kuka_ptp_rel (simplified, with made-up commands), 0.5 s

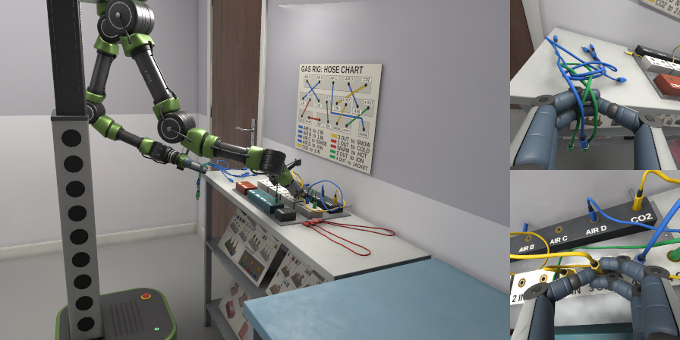R joints 39 19 62 64 -87 33, 620 -440 905, 69 9 -72, -5 -98 -18, 0, tips 0 -6 128, 12 13 133, -12 -1 127. L joints -26 -26 94 114 -26 -6, 427 38 890, 90 -17 -40, -10 -98 19, 0, tips 0 4 129, 12 -2 131, -12 -3 130. Torso joints 744. Base. Camera -108 -1627 1334, 41 88 -24, 91 -41 3

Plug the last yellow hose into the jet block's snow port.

R: PTP_REL {A1 0.34, A2 -0.32, A3 -0.43, A4 0.00, A5 0.02, A6 -0.80}
L: PTP_REL {A1 -0.06, A2 0.03, A3 0.01, A4 -0.02, A5 0.08, A6 0.04}
